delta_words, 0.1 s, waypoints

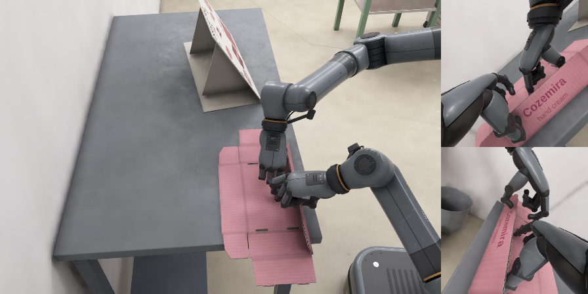R 119 831 671, -1 100 -1, -18 -1 -98, 69, tips 14 -12 122, 29 104 124, 6 44 73, -13 40 66. L 143 794 571, -25 97 3, 96 25 -11, 28, tips 17 -16 108, 27 -77 109, 6 -44 75, -13 -40 67. Base. Camera 845, -2 72 69, 100 3 0

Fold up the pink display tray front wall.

R right 2 down 14 away 2 tipright 1 close 4t503502501i500497501m500500499r500500499 L left 3 down 4 near 1 tipaway 1 close 1t500499500i500500499m500500500r500500500 B500500500
